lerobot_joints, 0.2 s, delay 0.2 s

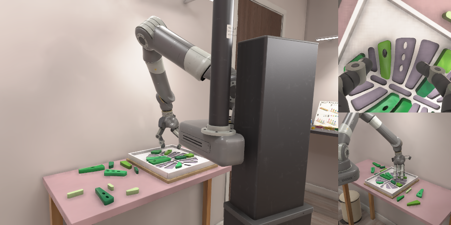R joints -48 53 -52 114 43 42 91, 571 5 929, 9 -17 -98, -75 -66 4, 73, tips 0 -49 177, 30 125 157, 0 47 178, -30 124 157. Torso joints 858. Base. Camera -535 515 1259, 91 -41 -12, -41 -91 1
{"j1.pos": -47.8, "j2.pos": 52.7, "j3.pos": -52.1, "j4.pos": 114.0, "j5.pos": 43.1, "j6.pos": 42.0, "j7.pos": 91.2, "grip.pos": 48, "thumb_x.pos": 0.0, "thumb_y.pos": -49.3, "thumb_z.pos": 176.9, "index_x.pos": 30.3, "index_y.pos": 125.2, "index_z.pos": 156.6, "middle_x.pos": 0.0, "middle_y.pos": 46.9, "middle_z.pos": 178.2, "ring_x.pos": -30.3, "ring_y.pos": 124.4, "ring_z.pos": 157.1, "t1.pos": 858.4, "forward.pos": 0.0, "left.pos": 0.0, "turn_left.pos": 0.0}

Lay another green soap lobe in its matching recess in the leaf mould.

{"j1.pos": -43.5, "j2.pos": 47.5, "j3.pos": -54.8, "j4.pos": 121.1, "j5.pos": 43.3, "j6.pos": 43.1, "j7.pos": 89.0, "grip.pos": 57, "thumb_x.pos": 0.0, "thumb_y.pos": -56.7, "thumb_z.pos": 175.9, "index_x.pos": 30.3, "index_y.pos": 125.0, "index_z.pos": 156.7, "middle_x.pos": 0.0, "middle_y.pos": 53.6, "middle_z.pos": 177.8, "ring_x.pos": -30.3, "ring_y.pos": 124.2, "ring_z.pos": 157.2, "t1.pos": 858.4, "forward.pos": 0.0, "left.pos": 0.0, "turn_left.pos": 0.0}
